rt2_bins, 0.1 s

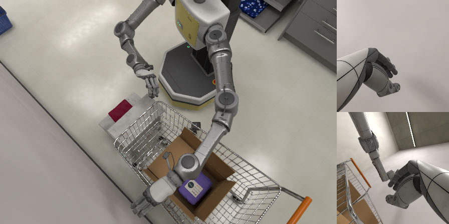R 514 298 889, 30 89 -34, -24 42 88, 21, tips 16 32 134, 25 69 135, 6 69 135, -11 70 131. L 814 717 1062, 78 9 -62, -61 -15 -78, 23, tips 15 -31 134, 25 -71 136, 7 -70 136, -11 -71 131. Camera 727 771 2022, -19 -30 -94, -85 53 0

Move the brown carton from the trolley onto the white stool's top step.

0 126 139 128 123 152 132 203 128 128 128 128 128 128 128 128 128 128 128 128 122 138 115 136 139 133 197 128 128 128 128 128 128 128 128 128 128 128 128
